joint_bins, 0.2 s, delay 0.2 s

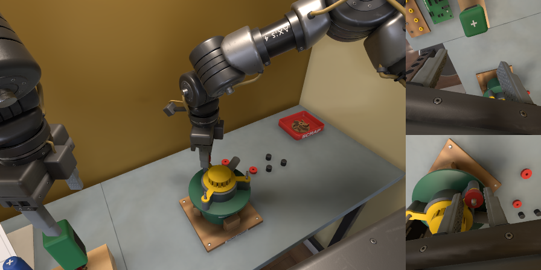R joints 128 -13 -125 85 -48 41 -46, 503 51 959, 0 0 -100, 84 -54 0, 31. L joints 157 45 -129 123 -80 44 40, 386 346 1093, 0 0 -100, 90 -43 0, 74. Torso joints 627. Camera 70 231 1432, 71 -29 -65, -41 -91 -4

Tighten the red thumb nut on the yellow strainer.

128 128 128 128 128 128 39 71 128 128 128 128 128 128 128 172 128
